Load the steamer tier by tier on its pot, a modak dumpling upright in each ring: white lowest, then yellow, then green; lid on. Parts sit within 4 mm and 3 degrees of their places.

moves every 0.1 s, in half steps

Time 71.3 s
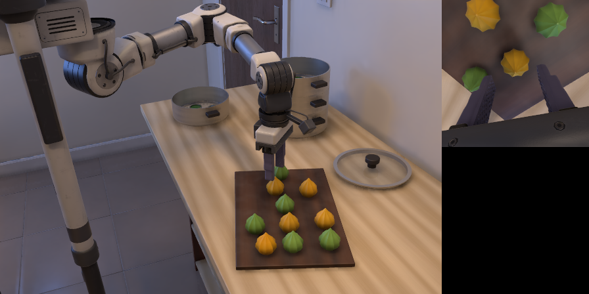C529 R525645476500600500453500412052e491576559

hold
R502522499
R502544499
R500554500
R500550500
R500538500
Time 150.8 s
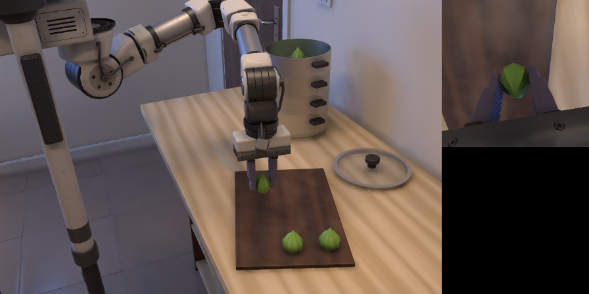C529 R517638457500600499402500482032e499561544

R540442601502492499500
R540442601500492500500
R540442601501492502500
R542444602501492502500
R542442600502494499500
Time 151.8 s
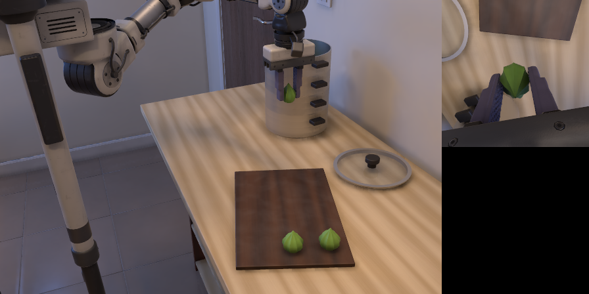C529 R536611505500600499405500469032e470552570

R540442601502492499500
R540442601502492499500
R540444601500492500500
R540450603500492500500
R543460606502492499500
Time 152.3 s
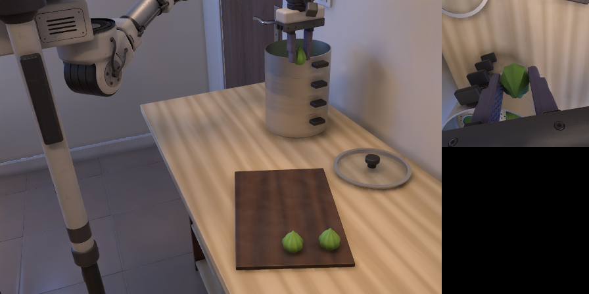C529 R546596531500600499407499463032e466550571

R545478612502492499500
R544494608502494499500
R535514590502494499500
R524524562502496499500
R513520532
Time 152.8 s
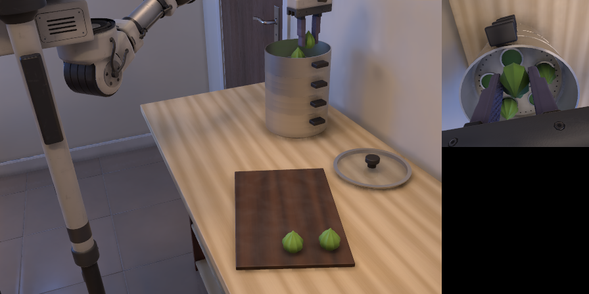C529 R556595557500600500410499457032e469553571

R505508511
hold
hold
hold
R500528500
R500558500
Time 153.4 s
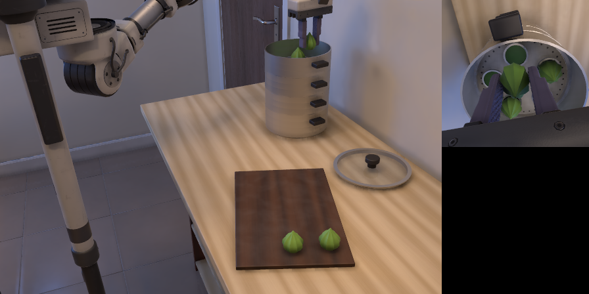C529 R557596558500600500410500457032e469554571

R500576500
R500570500
R499556498
R500538500
R500522500
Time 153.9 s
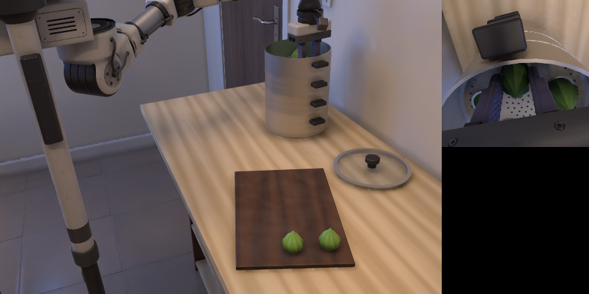C529 R557613558500600500410500457032e468561574

R500512500500498500520
R500504500
hold
hold
hold
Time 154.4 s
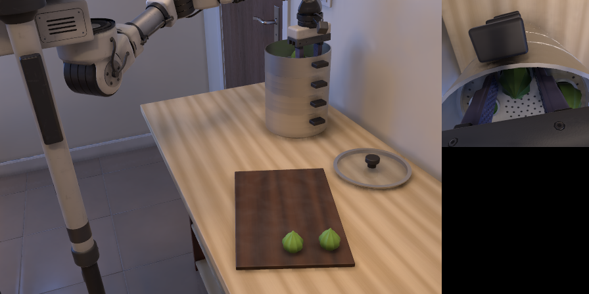C529 R557614558500600500410500456046e468562574

hold
hold
hold
R500474500
R499446498
R500416494
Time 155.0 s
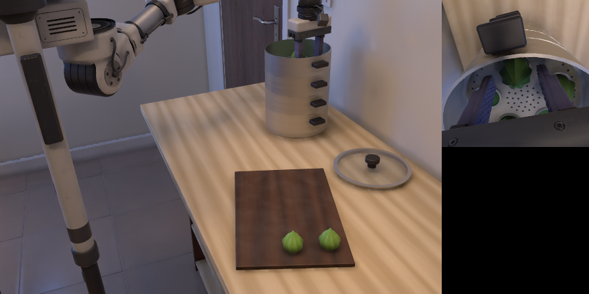C529 R557609558500600500410500456052e468560574

R499408482
R496426451500498500500
R492460417500496500500
R493492392500494500500
R493508383500494500500
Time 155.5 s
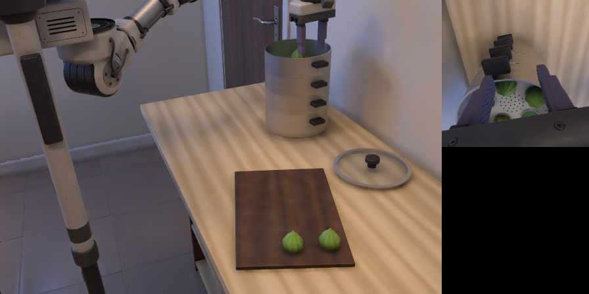C529 R556595541500600501412501453052e470552569

R492526381498494501500
R491540384498494501500
R492550386498492501500
R492552388500492500500
R492552388500494500500
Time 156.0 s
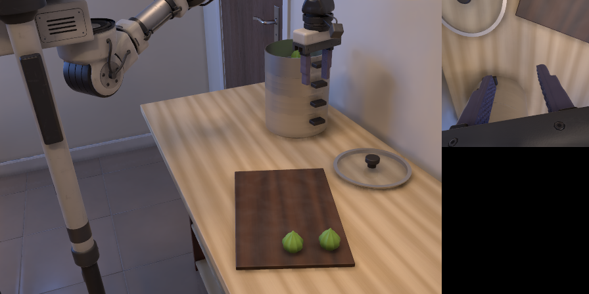C529 R553606512500600501415501448052e478552564

R492550388498494501500
R492550388498494501500
R492550388500494500500
R492552388500494500500
R492550388498494501500
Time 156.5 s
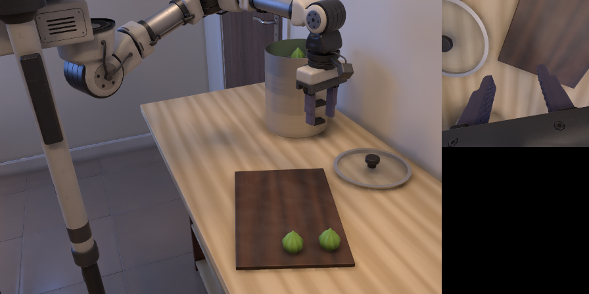C529 R551619484500600501417500444052e490555553

R490550388498494501500
R492550388499494498500
R492552388499494498500
R492550388500492500500
R493550390500494500500
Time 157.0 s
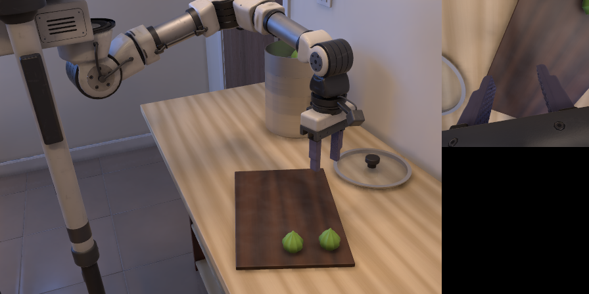C529 R549630458500600500420500439052e503561535

R492550388500494500500
R492552388498494501500
R491548392498494499500
R493544410499494498500
R496534435
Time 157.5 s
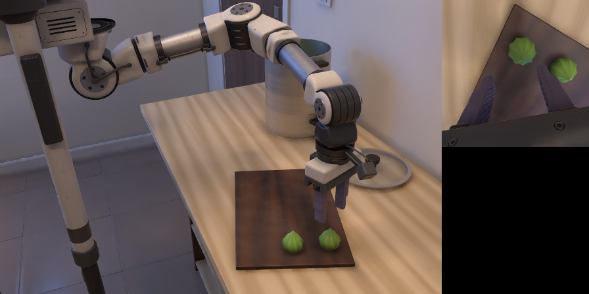C529 R547643430500600501424500435052e512568513

R498520465500498500500
hold
hold
hold
hold
R499522498
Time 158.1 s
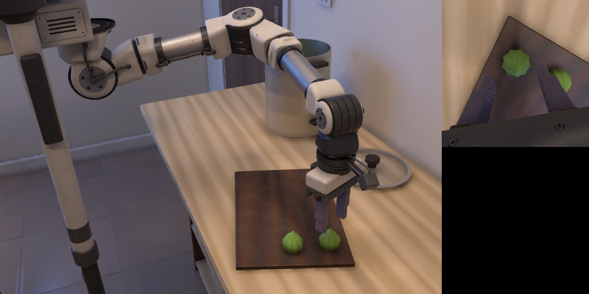C529 R547645427500600500424500435052e513570509

R499542498
R498556499
R500550500
R498538499
R500524500
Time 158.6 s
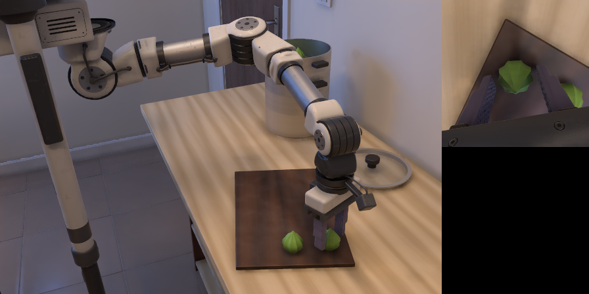C529 R547655427500600500424500435052e514575508

R500512500
hold
hold
R500500500500500500478
hold
hold
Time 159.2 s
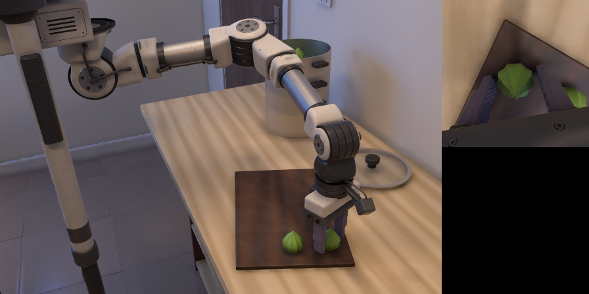C529 R547658427500600500424500435052e514576508

hold
hold
hold
hold
hold
R501474502
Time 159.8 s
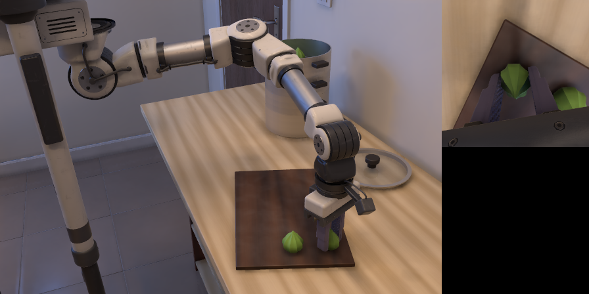C529 R547658427500600500424500435032e514576508

R500448508
R497428534500496500500
R496426564500494500500
R497430590500492500500
R495440604500492500500
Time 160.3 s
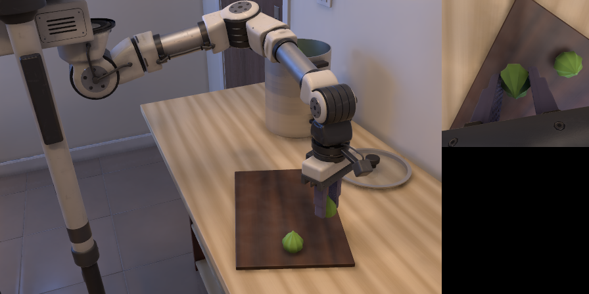C529 R546644435500600500426500433032e510567519

R493446610500492500500
R493446610500492500500
R495444610501492502500
R495446610501492502500
R495446610501492502500
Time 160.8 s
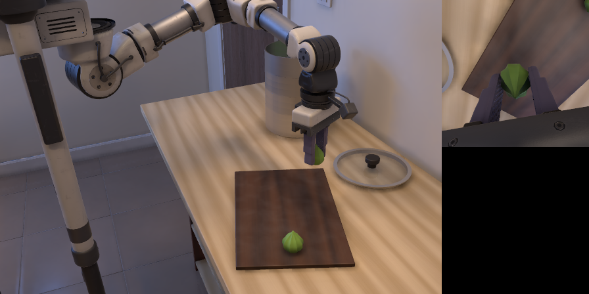C529 R545628465500600500431500427032e498557543

R493446610501492502500e442490579
R495444610500492500500e443506577
R495446610500494500500e440504572
R495446610502492499500e438490560
R495446610502492501500e436482552
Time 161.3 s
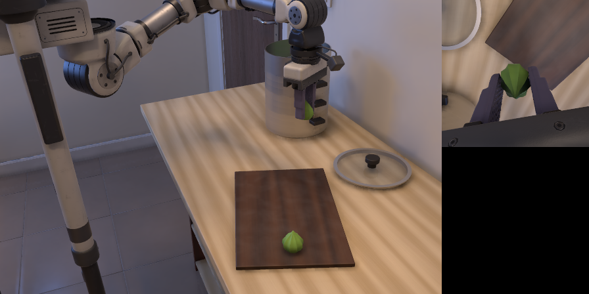C529 R543614493501600500436500423032e483556561

R494446608501492502500
R495446610500492500500
R495446610500492500500
R493446610500492500500
R495446610501492502500
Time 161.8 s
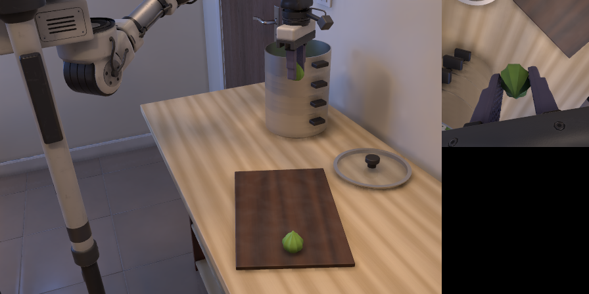C529 R542601521500600499442500419032e467552571

R493450612502492501500
R494462614502492499500
R493476619502492499500
R494490623500492500500
R494498623500492500500
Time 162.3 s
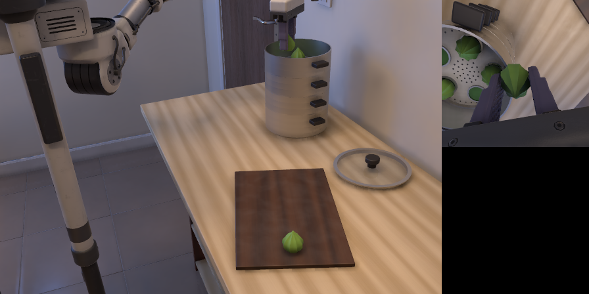C529 R540592550500600500448500415032e456551577

R494502623500494500500
R493504619502494499500
R494514595502494499500
R497522568502494499500
R499518534
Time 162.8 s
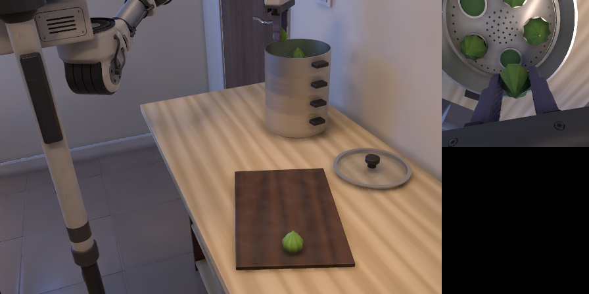C529 R539595575500600500452500412032e450555580

R500508513
hold
hold
hold
R500528500
R500556500
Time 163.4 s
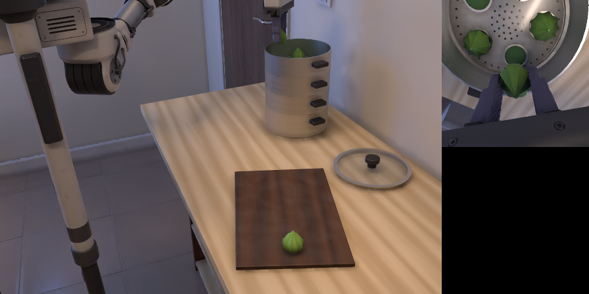C529 R539597577501600500453501412032e450556581

R500576500
R500570500
R500556500
R500538500
R500522500
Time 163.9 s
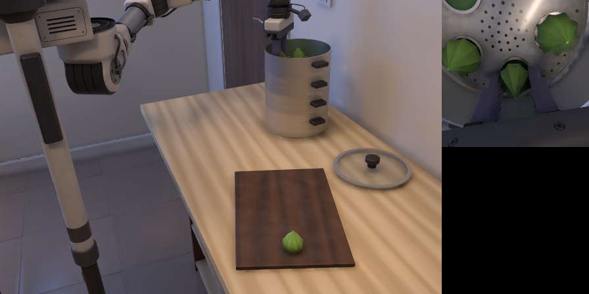C529 R539613577500600500453500412032e449563583

R500510500500500500520
R500502500
hold
hold
hold
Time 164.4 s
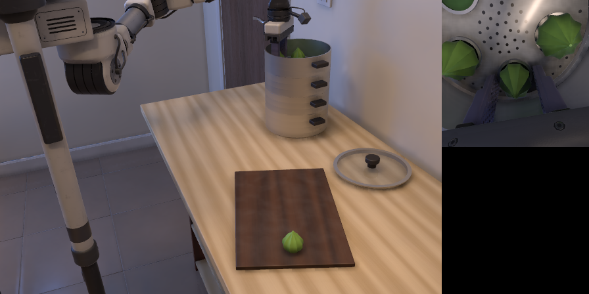C529 R539614577500600500453500412043e449564583

hold
R500500500
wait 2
R500476500
R500448500
R501418496
R497408484
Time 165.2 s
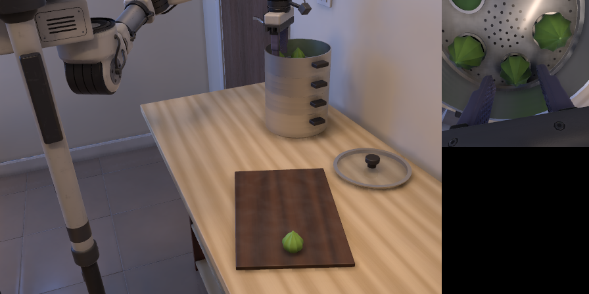C529 R539605577500600500453500412052e449560582

R497426455500498500500
R496458422
R494486395499498502500
R494494385498496501500
R492500379
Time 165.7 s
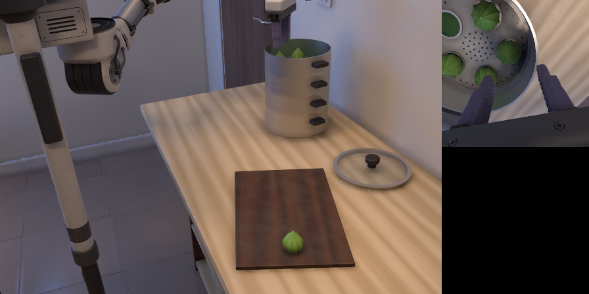C529 R538595560500600500454500411052e451552579

R492502379500496500500
R492510379
R492518381498496501500
R492534386e541504484
R493544390498496501500e555534488
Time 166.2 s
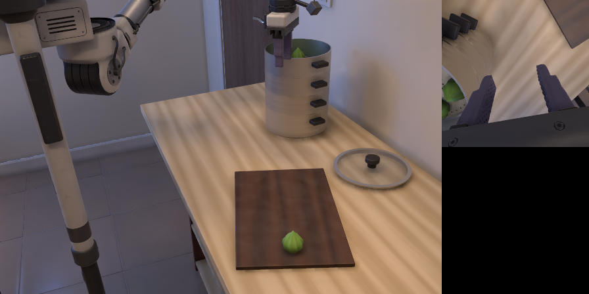C529 R535598528500600500457500410052e459549575

R493550392e560538485
R493550392500498500500e560524476
R493548392500496500500
R493548390
R493550390498496501500
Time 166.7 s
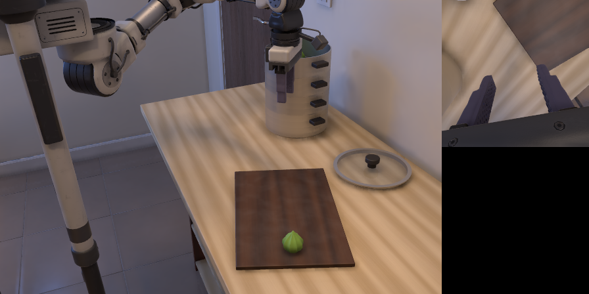C529 R534610500500600500460500408052e474555568

R493550392
R493550392500496500500
R493548390
R491550390500498500500
R493550392498498501500
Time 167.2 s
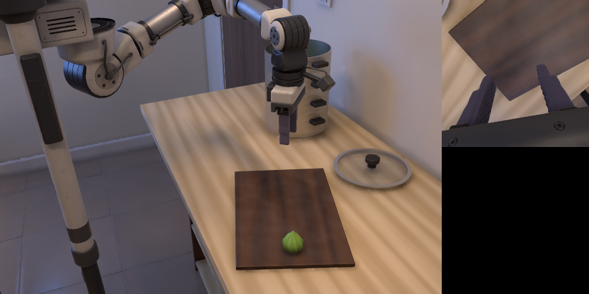C529 R532622476500600501462501407052e491557553

R493550392498496501500
R493548392499496498500
R493548390499496498500
R493548392
R493550392498496501500
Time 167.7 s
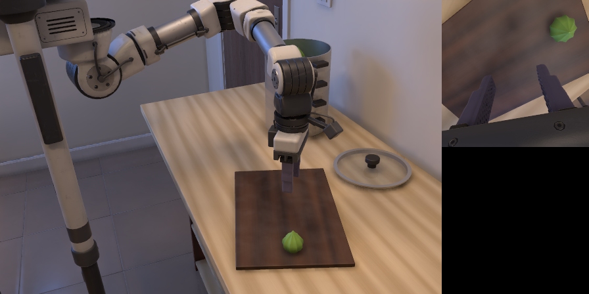C529 R530636446500600500465500406052e505562531

R493550396
R493542412
R496532437499498498500
R499518467
hold
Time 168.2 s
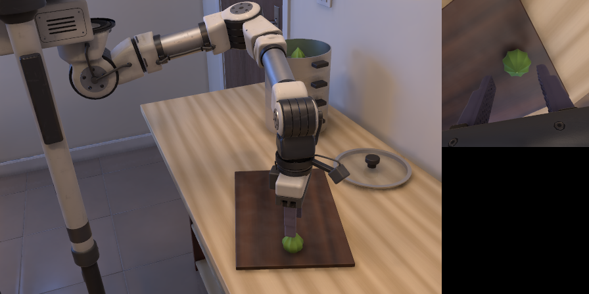C529 R529645427500600500467500406052e512568513

hold
hold
R500520500
R500542500
R500554500
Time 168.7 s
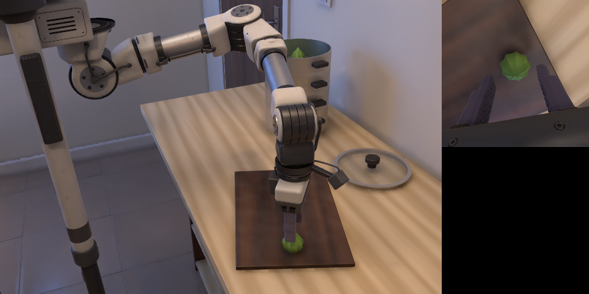C529 R528649426500600500467500406052e512570513

R501548502
R501536502
R500524500
R500512500
hold
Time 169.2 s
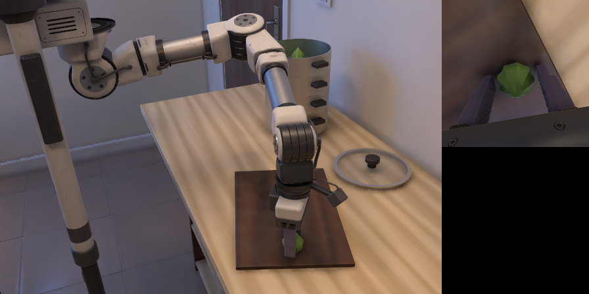C529 R529657426500600500467500406052e513574512

R500500500
R498500501500500500478
hold
R500500500
hold
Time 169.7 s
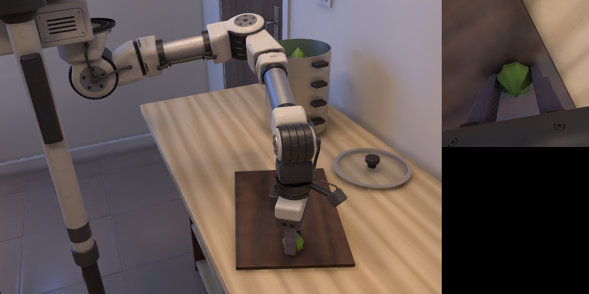C529 R528657427500600500467500406036e513574512

hold
hold
hold
hold
R501474502
R502448508
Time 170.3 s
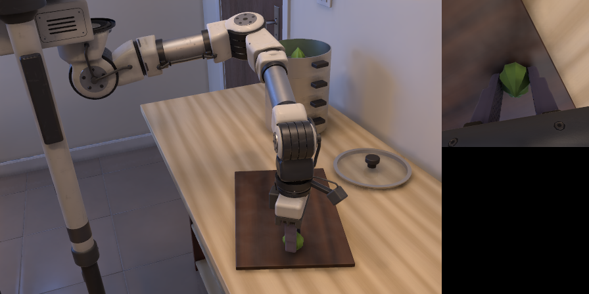C529 R529654427500600500467500406032e513573513

R508428533500496500500e488468539
R514428563500492500500
R522434589500490500500
R525442601501490502500
R527446607501490502500
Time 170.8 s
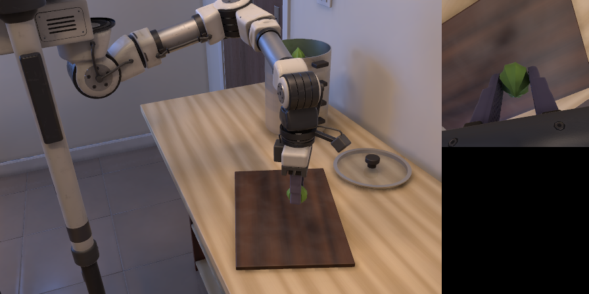C529 R533638445500600500474500403032e507565528

R527446607500490500500
R525446607500490500500
R527446607500490500500
R527448607500490500500
R528448609502490499500
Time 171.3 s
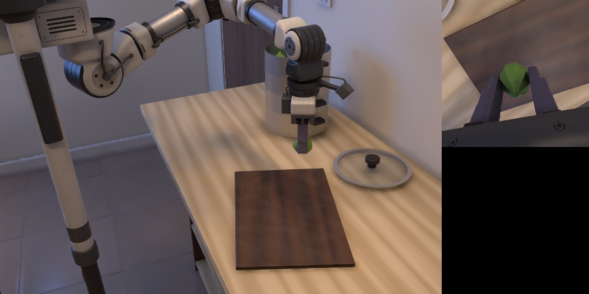C529 R539626469500600499481499402032e495558548

R526448609502490501500
R525446607501490502500
R527448607500490500500
R527446607500490500500
R528448609502490499500
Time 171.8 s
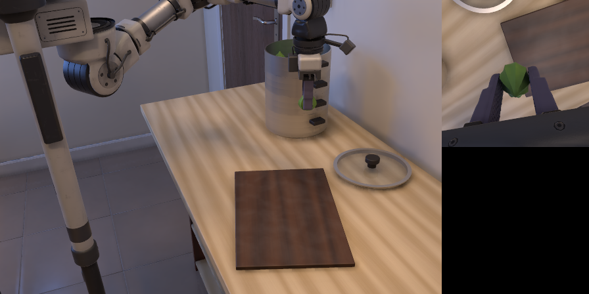C529 R546613497500600500490500401032e482553561

R527446607502490499500
R525448607500490500500
R525446607500490500500
R528448609500490500500
R528450609502490499500
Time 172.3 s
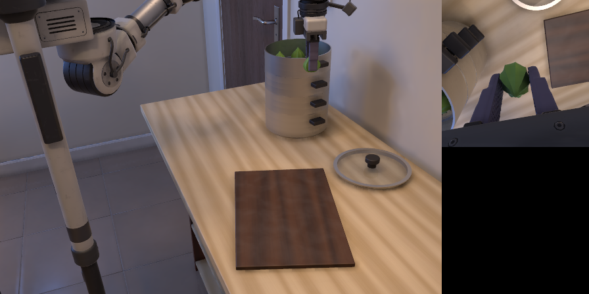C529 R553598526500600499500499400032e473550567

R528458611502490499500
R527466613502490499500
R528482617500490500500
R528494619500490500500
R531502620502490499500
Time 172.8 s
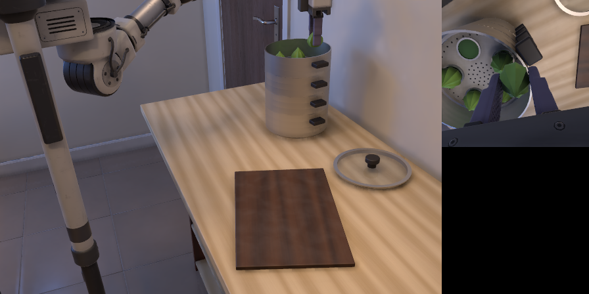C529 R559592552500600499507499400032e472551568

R529504614502490499500
R523514593502492499500
R517524564502494499500
R508520533
hold
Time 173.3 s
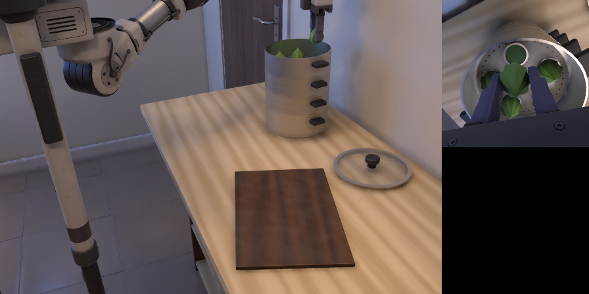C529 R564596573500600500514500401032e476555567

hold
hold
hold
R502528499
R501556498
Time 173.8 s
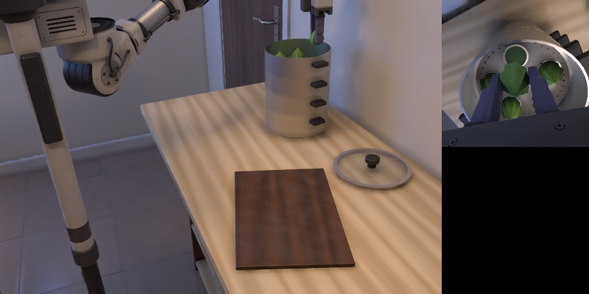C529 R564597572500600500514500401032e476555567

R501576498
R500572500
R500556500
R500538500
R500520500
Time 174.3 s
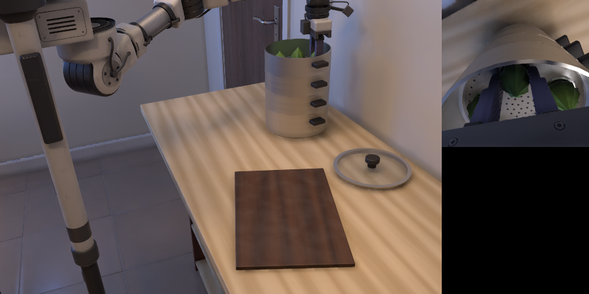C529 R565612572500600500513500401032e475562571

R500512500500500500520
hold
hold
hold
hold
hold
